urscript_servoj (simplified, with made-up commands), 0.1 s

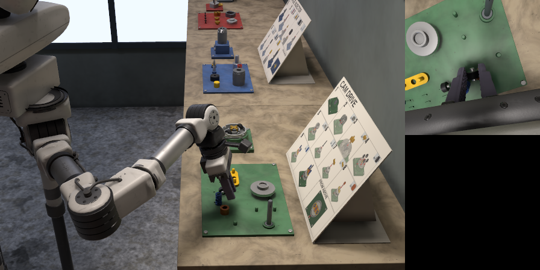R joints 51 89 -79 124 -102 91 65, 699 84 951, 32 5 -95, 13 -99 -1, 21. Torso joints 620. Base. Camera 924 -1001 1734, -23 84 -49, 97 26 -1
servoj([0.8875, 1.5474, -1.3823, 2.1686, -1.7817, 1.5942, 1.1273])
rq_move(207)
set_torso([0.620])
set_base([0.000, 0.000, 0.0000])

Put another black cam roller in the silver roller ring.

servoj([0.7290, 1.5902, -1.3791, 2.1362, -1.7733, 1.6470, 1.3469])
rq_move(221)
set_base([0.000, 0.000, -0.0002])
